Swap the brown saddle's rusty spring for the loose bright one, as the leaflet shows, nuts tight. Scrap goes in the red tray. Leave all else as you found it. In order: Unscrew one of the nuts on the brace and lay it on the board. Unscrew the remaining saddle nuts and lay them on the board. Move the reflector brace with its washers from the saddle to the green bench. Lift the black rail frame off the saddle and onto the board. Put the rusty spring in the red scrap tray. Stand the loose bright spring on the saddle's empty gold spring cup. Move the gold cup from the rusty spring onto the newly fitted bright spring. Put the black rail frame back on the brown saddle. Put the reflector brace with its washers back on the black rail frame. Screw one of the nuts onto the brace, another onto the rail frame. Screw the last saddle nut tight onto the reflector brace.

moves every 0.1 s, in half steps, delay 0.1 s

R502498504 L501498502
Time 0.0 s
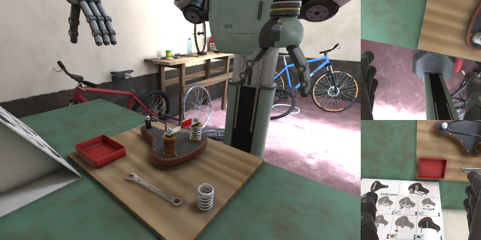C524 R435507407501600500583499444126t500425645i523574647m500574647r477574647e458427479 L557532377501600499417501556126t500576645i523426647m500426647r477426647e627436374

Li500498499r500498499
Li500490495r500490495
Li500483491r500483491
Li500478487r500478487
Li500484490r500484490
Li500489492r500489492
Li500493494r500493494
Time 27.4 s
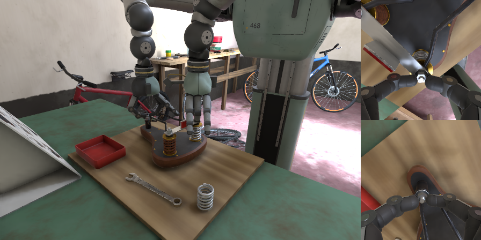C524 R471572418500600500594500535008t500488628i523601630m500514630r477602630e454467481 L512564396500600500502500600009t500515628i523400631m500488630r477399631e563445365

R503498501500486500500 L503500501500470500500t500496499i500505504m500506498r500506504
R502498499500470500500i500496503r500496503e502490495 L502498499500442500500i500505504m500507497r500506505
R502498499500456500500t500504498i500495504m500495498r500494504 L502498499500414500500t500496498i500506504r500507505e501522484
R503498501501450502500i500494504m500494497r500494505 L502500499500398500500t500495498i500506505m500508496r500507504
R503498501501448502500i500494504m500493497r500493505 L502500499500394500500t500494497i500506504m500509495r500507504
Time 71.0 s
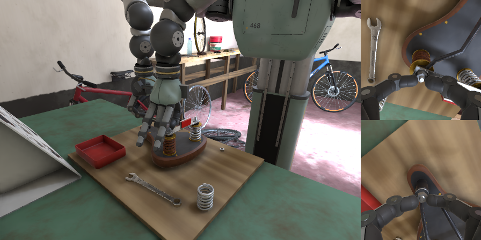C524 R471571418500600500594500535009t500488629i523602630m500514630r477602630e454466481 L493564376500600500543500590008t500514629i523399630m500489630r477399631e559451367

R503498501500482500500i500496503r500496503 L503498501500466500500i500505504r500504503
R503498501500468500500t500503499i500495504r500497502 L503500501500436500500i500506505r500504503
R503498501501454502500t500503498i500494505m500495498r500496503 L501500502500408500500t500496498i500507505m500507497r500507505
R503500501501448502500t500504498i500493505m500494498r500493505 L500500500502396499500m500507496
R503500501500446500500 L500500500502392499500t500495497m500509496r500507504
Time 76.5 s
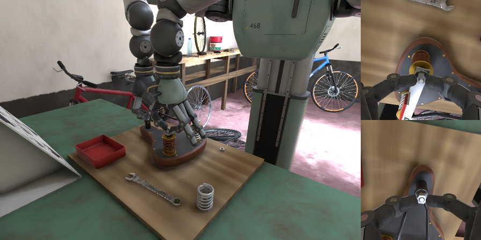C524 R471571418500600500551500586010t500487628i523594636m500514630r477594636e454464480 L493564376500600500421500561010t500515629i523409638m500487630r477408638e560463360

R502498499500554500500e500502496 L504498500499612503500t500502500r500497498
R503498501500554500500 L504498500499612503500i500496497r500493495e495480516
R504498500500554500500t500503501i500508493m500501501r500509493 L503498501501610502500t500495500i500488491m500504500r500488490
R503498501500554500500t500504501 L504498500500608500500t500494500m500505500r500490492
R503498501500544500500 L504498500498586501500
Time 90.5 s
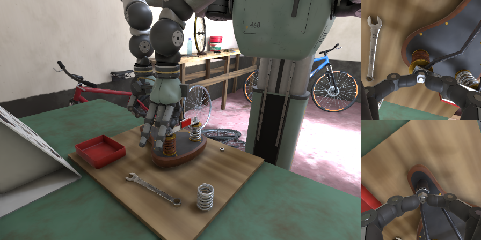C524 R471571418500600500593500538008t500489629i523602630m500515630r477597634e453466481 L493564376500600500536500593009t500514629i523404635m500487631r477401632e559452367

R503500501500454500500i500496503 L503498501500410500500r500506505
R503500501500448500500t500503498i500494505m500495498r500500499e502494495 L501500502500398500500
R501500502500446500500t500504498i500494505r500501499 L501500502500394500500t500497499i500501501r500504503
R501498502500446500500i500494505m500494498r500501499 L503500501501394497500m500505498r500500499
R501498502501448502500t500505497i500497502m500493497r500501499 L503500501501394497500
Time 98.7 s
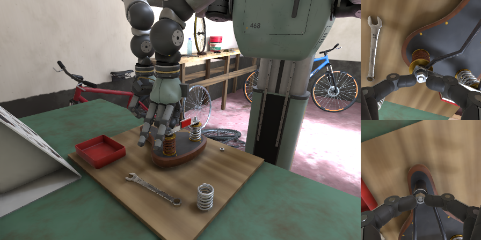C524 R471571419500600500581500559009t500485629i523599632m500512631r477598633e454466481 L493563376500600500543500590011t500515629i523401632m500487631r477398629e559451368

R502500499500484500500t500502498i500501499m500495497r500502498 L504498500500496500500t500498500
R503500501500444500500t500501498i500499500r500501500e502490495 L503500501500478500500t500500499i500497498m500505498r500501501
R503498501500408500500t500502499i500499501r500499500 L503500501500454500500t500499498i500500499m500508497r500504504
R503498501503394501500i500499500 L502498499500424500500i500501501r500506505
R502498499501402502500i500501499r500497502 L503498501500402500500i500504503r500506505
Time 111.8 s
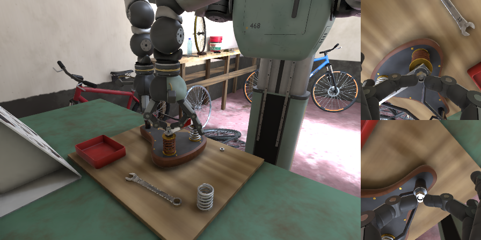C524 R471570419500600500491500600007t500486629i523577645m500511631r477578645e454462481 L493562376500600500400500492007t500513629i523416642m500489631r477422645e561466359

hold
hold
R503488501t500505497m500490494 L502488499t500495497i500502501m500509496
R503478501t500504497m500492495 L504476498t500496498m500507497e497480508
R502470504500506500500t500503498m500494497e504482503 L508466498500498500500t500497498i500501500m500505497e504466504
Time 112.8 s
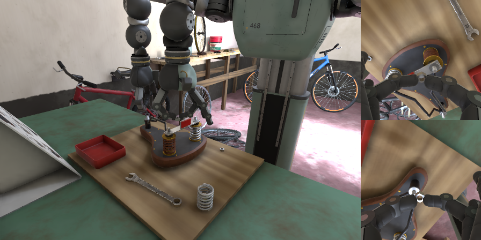C524 R468564423502600502520498598007t500486630i523581643m500510630r477582643e455460486 L501555376501600501402501480007t500514629i523418643m500489631r477419644e567458354

R476530537508570498500i500507496r500507496 L606498501504464494500i500493496r500493496e561496447
R482550527507552501500i500506496m500498499r500506497 L606498501504462494500i500495496r500495496e565502447
R491570513504528500500i500504497r500505497 L603500500504462494500i500496497m500501500r500496497e563488460
R497584504502510499500t500501499i500503498 L602504498503464492500i500497498r500497498e561488465
R501574502i500503498r500502498e494552483 L596518499503466492500i500497498r500497498e555506466
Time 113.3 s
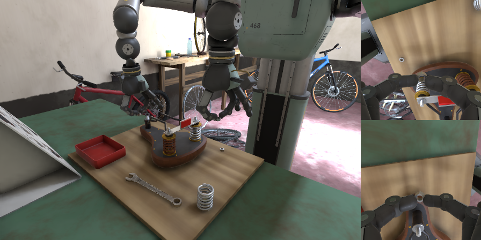C524 R461575431507600507570490571007t500486630i523591638m500511630r477592638e453467490 L528555376504600504415505448007t500514629i523410638m500489631r477410638e584455340

R503552501e497546490 L580536500502470495500t500498499m500502499
R503536501r500502499e498528492 L555562502501480497500i500498499r500498499
R502524499t500502499i500501499e500522491 L534582501501488497500
R502510499 L515594499
Rt500501500i500501499 L506596499e487576496
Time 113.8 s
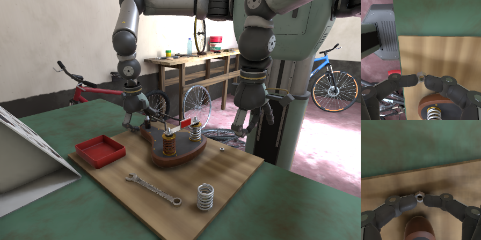C524 R461589431507600507570490571007t500486629i523593636m500511631r477595636e453477487 L546568376506600507429509430008t500514629i523405636m500489631r477406636e593463333

R503502501 L502580499500500500500i500499499e488566499
Rr500501499 L500558500e491546500
L503538501
L503526501
L500512500i500501500
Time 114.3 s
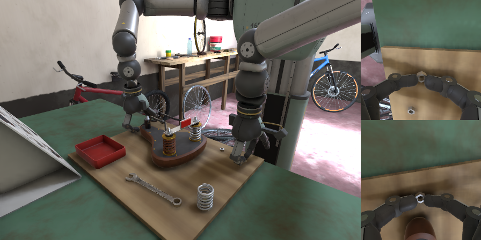C524 R461590431507600507570490571008t500486629i523594635m500511630r477595636e453477488 L547588376507599507430510429008t500514629i523405635m500489631r477406636e590477333

hold
L503500501
hold
Rm500498500
Rt500501500m500499500
R503500501500498500500t500499500m500501500 Lt500499500m500502500
L503498501500498500500m500501500
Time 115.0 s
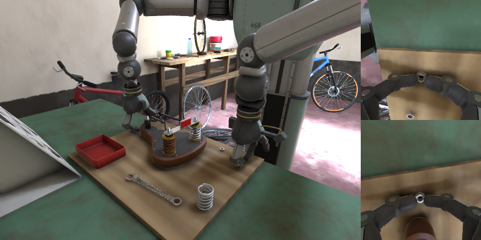C524 R461589431507600507570490571008t500486629i523594635m500511630r477595635e453477488 L547589376507600507430510430008t500514628i523406635m500488631r477406636e590478333

R503500501500500500500t500498500 Lt500501500m500499500
R503500501500502500500t500498500m500502500
R503496501t500496500m500504500 Lt500502500m500498500
R503482501t500492500i500503498m500508500r500502498 Lt500502500
R503462501t500493500i500505496r500505496 L502496499500502500500t500504500i500499499m500496500r500499499
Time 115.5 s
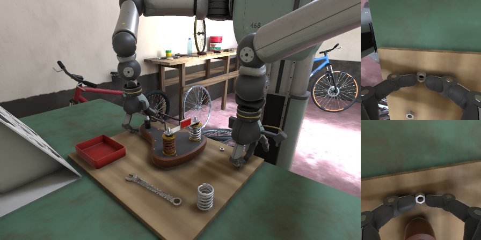C524 R461589431507600507570490571013t500483629i523594635m500514630r477595635e453477488 L547589376507600507430510429010t500515628i523406635m500487631r477406636e590479333

R503434501t500496500i500506495m500504501r500506496 L503482501t500506500i500495497m500493500r500495496
R504410500t500499500i500505496r500505496 L503460501i500494496m500494500r500494495
R507400496497500499500i500504497 L504430500i500494496r500494495
R513404491495498494500m500501500r500501499 L503406501t500502501i500497497r500496496
R523426479491496487500t500496500m500504500r500503497e504472516 L495394503500510500500i500498498r500497498
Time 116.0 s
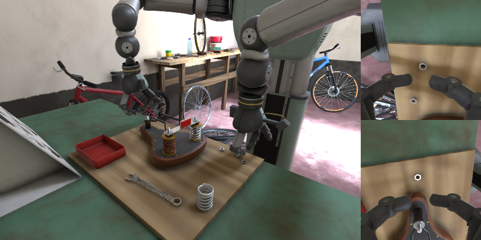C524 R462569431508600505570491571023t500478629i523602630m500519631r477600632e453470494 L547578376507600507430510429022t500520628i523399631m500481631r477400631e592473332

R530448467484494481500t500492501m500508500 L484394504499522503500t500499501i500499499m500501500e502424513
R537474462480492479500t500489500m500511500 L462414508499544503500i500496496
R538490459479492475500t500488503m500512503 L439434513500568504500i500496496
R536498460479494475500t500491504m500510505 L421462517500586504500
R535500462478494478500m500506504 L409482519500600504500i500498498
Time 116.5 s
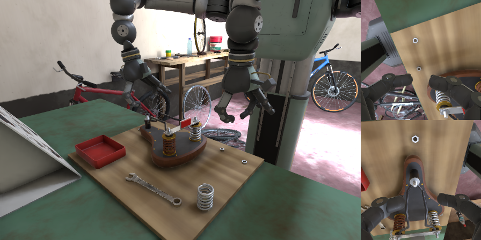C524 R471559421527596490564491577045t500468630i523602629m500531632r477600631e454468498 L536555378506600504407507463021t500520629i523400631m500481631r477398629e589456337

R528502470481494485500t500497502 L404494519498606505500e419474570
R521502483488496490500 L406498518498606505500e422476577
R513498491 L415498518499598503500e434482573
L425500515499588503500e442488572
Rt500499500 L449502510499558503500e462498548
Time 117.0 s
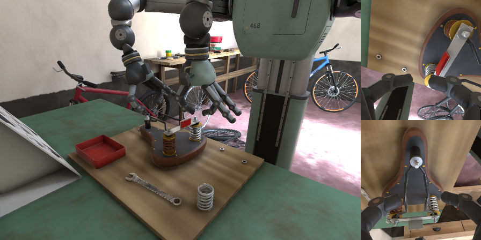C524 R476560415537591480560493580054t500464633i523602629m500535635r477600631e454471500 L510554383506600498416506554021t500520629i523401632m500482631r477398630e569449355

L475506504499530503500
L494506501499512503500
hold
L503498501500500500500
hold
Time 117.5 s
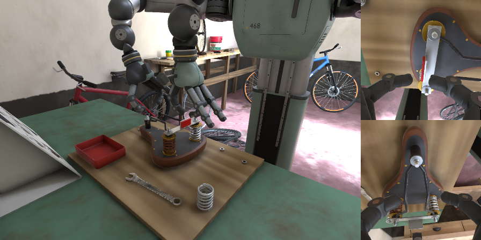C524 R476560414537591480560493580054t500463633i523602629m500535635r477600631e454471500 L505556383504600496429506570021t500520629i523401632m500482631r477398630e564448362

L503498501
hold
hold
L503512501
L503526501
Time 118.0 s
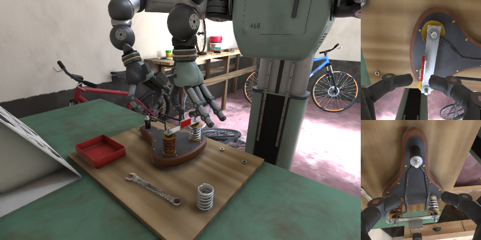C524 R476560415537591480560493580055t500463633i523602629m500535635r477600631e454471500 L504556384504600496429506570021t500520629i523401632m500482631r477398630e564448362

L503532501
L501528502t500498500m500502500
L503516501498498501500t500495500m500505500
R503498501 L504504500498496501500m500505500
Lt500496500m500505500
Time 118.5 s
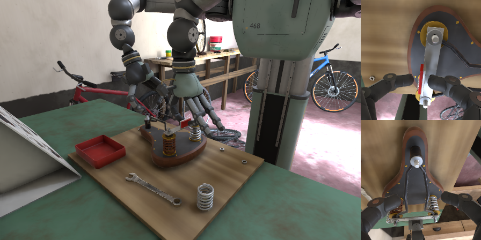C524 R476560415537591480560493580055t500463633i523602629m500535635r477600631e454471500 L504563384504600495428506570016t500517629i523401632m500484631r477398630e562453362

L503498501501500502500t500496500m500505500
Lm500505500
Lt500496500m500505500
L503498501500502500500t500496499m500506499
Lt500501499m500503499
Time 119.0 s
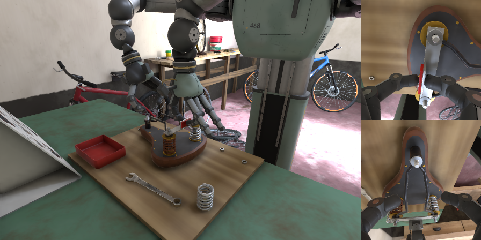C524 R476560415537591480560493580055t500463633i523602629m500535635r477600631e454471500 L504563384504600496428506569005t500513630i523401632m500491631r477398630e562453362

Lt500498497i500498498m500506496r500501500
Lt500494495i500501501m500511493r500504503
L504492498t500490494i500504503m500514491r500507506
L504486500i500506505r500507505
L503480501500502500500i500507505m500513492r500505504
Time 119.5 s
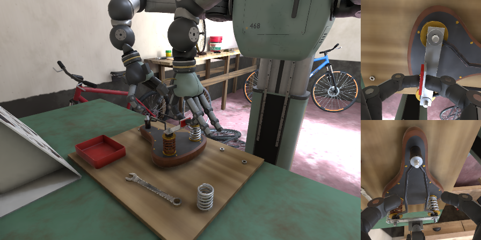C524 R476560415537591480560493580055t500463633i523602629m500535635r477600631e454471500 L504562384504600496429506570002t500512628i523403634m500493630r477405636e562453362

L503480501t500491495i500507505r500504503
L503478501r500506504
L504476500i500505503r500503502
L504476500
L503480501i500504502r500501501
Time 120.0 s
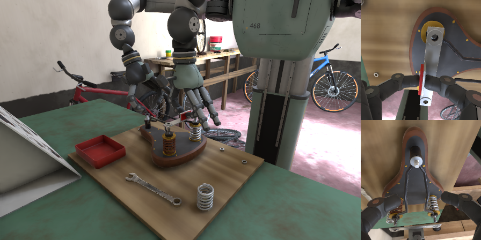C524 R476560415537591480560493580055t500463633i523602629m500535635r477600631e454471500 L504556384504600496429506570002t500512629i523412640m500493630r477412640e563449362

L503488501i500504502r500502501
hold
Li500504502m500514491r500501500
Li500504502r500502501
L504498498i500504502r500503502
L505496493r500504502
L510496484
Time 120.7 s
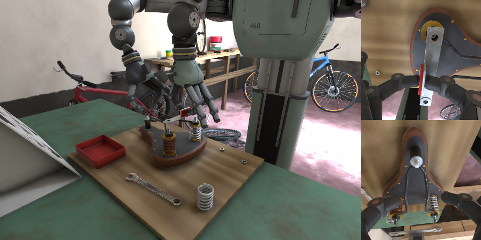C524 R476560415537591480560493580055t500463633i523602629m500535635r477600631e454471500 L504555384504600496429506570002t500512629i523419644m500493630r477415642e564448362

L516498470
L521498453i500502500r500502501
L529498436
L532498426
L534498420501500502500
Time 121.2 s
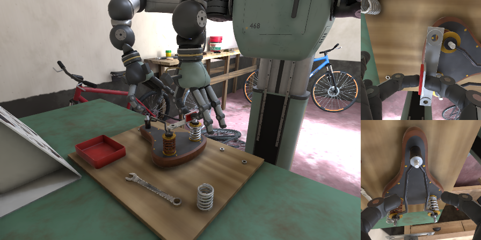C524 R476560415537591480560493580055t500463633i523602629m500535635r477600631e454471500 L508554374504600496429506571002t500512629i523422645m500493630r477419644e569447356

L536498419
L536498419
L534496420
L536496419
L534498420e534494479
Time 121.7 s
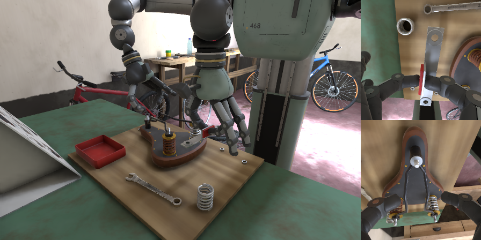C524 R476560415537591480560493580055t500463633i523602629m500535635r477600631e454471500 L517554352504600496429505571002t500512629i523422645m500493630r477419644e581446346

L534498420e534506474
L534496420501498502500e536520469
L535500418e537530466
L534502420e530530471
L531510428e524530477
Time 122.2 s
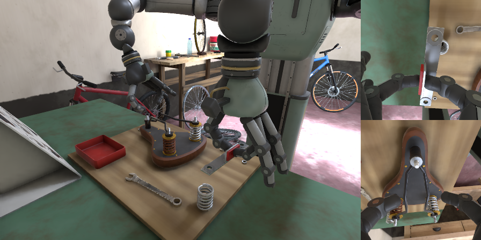C524 R476560415537591480560493580055t500463633i523602629m500535635r477600631e454471500 L526554330503600497429504570002t500512629i523422645m500493630r477419644e591448338

L528520435e519536479
L522534451e510540484
L518546464e499540489
L513562476e492542493
L506574486e487558493
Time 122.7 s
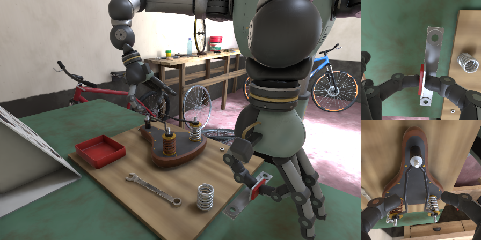C524 R476560415537591480560493580055t500463633i523602629m500535635r477600631e454471500 L533562314504600497429504570002t500512629i523422645m500493630r477419644e596458332

L504580496499500503500e490564494
L502578499e489562496
L503566501e487548500
L501548502e485536505
L504536503
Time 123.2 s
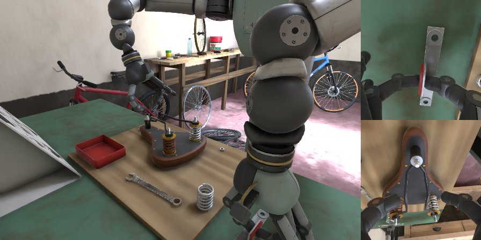C524 R476560415537591480560493580055t500463633i523602629m500535635r477600631e454470500 L534582312503600497429504570002t500512629i523422645m500493630r477419644e594472331

L503524501500500500500
L502514499
L503512501
hold
L503500501
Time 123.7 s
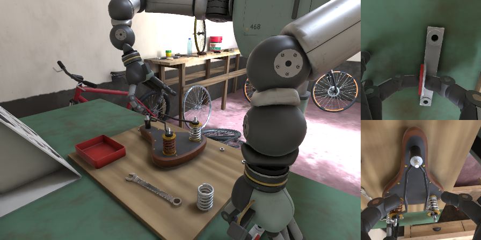C524 R476560415537591480560493580055t500463633i523602629m500535635r477600631e454472500 L534590312503600497429504570002t500512629i523422645m500493630r477419644e592477332

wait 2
Lt500496498m500507496
L503498501500498500500t500501500m500501500
Lm500499500
hold
L504498503500502500500t500501499m500499499
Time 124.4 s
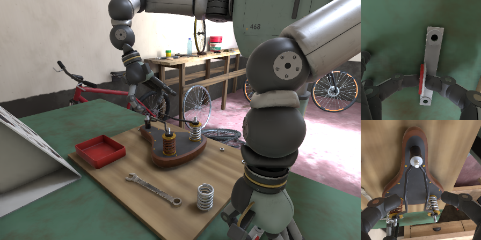C524 R476560415537591480560493580055t500463633i523602629m500535635r477600631e454472500 L534590312503600497428504570004t500513629i523422645m500492631r477419644e592477332

L504496503i500498499m500499499r500499499
L503484501t500505500i500495498m500494499r500496498
L503464501t500509500i500486493m500489500r500487492
L503436501t500511501i500484491m500488501r500486492
L503414501t500512501i500487492m500488501r500484489
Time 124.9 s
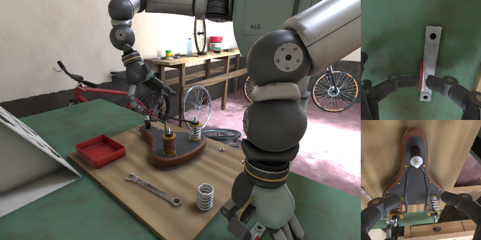C524 R476560415537591480560493580055t500463633i523602629m500535635r477600631e454472500 L533586312503600497429504570013t500517629i523417642m500486630r477416642e593475331

L502402504500498500500t500512500i500488491m500488500r500489492
L497402513503494501500t500512503i500491493m500488501r500493494
L490416530503486501500t500511505m500489505r500496496
L480432550504476500500t500507504
L471458571506466499500r500496496
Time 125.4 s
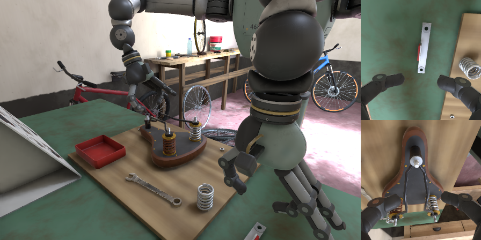C524 R476560415537591480560493580055t500463633i523602629m500535635r477600631e454472500 L532562315502600498425503566046t500533631i523399631m500469632r477400632e598461331

L463480583507458501500t500501500i500499499r500496496
L459494592507454501500r500496496e462508514
L459496592509454500500e456500520
L460498594508454498500t500501500e455502522
L461500591508454498500e457514522
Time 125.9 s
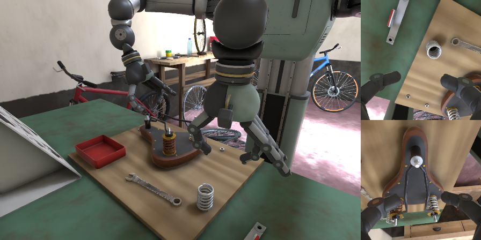C524 R476560415537591480560493580055t500463633i523602629m500535635r477600631e454471500 L521556337501600504406500533054t500536633i523398629m500465636r477401633e590459335

L459500592508454498500r500496496
L459498592508454498500e455512527
L459498592510454497500e454504532
L461498591510454497500e455510531
L460498594509454496500r500496496e454522532
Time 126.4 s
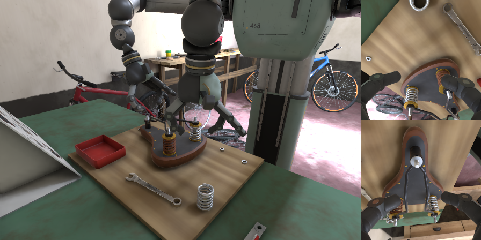C524 R476560415537591480560493580055t500463633i523602629m500535635r477600631e454471500 L509557362499599511400501490055t500537633i523398629m500465636r477402633e579462341

L459498592509454496500
L459500592509454496500
L462500589508456494500e454508546
L467500577508462494500r500496496e458502546
L474500560507470496500
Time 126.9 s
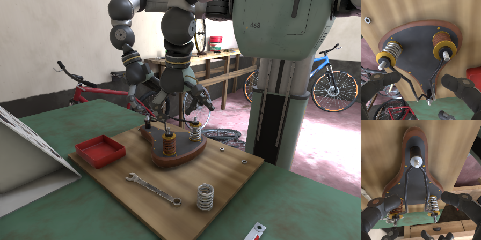C524 R476560415537591480560493580055t500463633i523602629m500535635r477600631e454471500 L497557388498598518414507449055t500537633i523398629m500465636r477402633e566467352

L487510540504480498500
L496516518502490499500
L500512504r500496496
hold
hold
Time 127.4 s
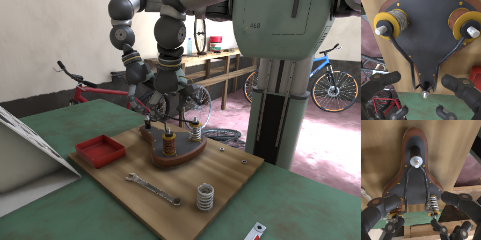C524 R476560415537591480560493580055t500463633i523602629m500535635r477600631e454471500 L492560397497598521424511436055t500537633i523398629m500465636r477403634e562470356

hold
R513502491
R523506479499500498500 L503502501r500496497
R533510468 L504512498
R536516464 L504524498
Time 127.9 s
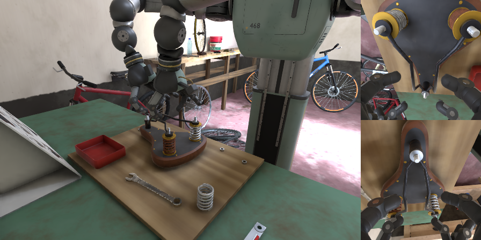C524 R479561412538590480560493580055t500463633i523602629m500535635r477600631e454472498 L492560397497598521423511437055t500537633i523398629m500465636r477402633e562470356

R529530477 L504536500r500496496
R514538488t500502498m500498498r500502498e497512477 L504544503t500498498m500501498
R505538497t500505496m500495496e498510483 L504540503t500495496m500504495
R503530501t500505496 L503530501t500495496m500504495
R505516502m500496497r500503497 L502514499m500504497
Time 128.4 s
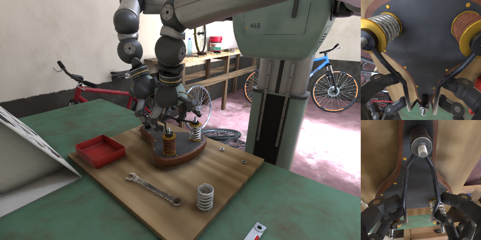C524 R483570407538590480560492580049t500466631i523602629m500532633r477599632e453474490 L492571397497598521423511437050t500535631i523398629m500467633r477401633e561476357

Rm500497499 Lm500504499
R502498499m500497499 L504498500m500504500
Rt500503500m500496500 Lt500497500m500505500
R503498501t500506501m500493500 Lt500494501m500507500
Rt500509500m500490500 Lt500490500m500509500
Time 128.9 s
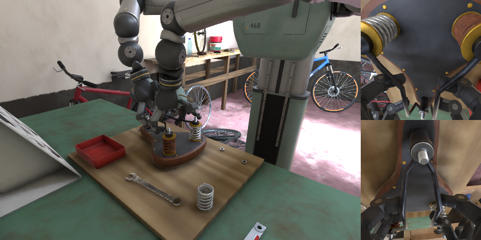C524 R483571407538590480560493580041t500469629i523602629m500527631r477599632e453475490 L492572397497598521423511437040t500531629i523398629m500473631r477402633e561477357

Rt500511500m500488500 Lt500488500m500511500
Rt500511500m500488500 Lt500489500m500512500
Rm500495500 Lt500492500m500505500
Rt500507500m500495500 Lt500493500m500506500
Rt500501499m500499499 Lt500499499m500501499
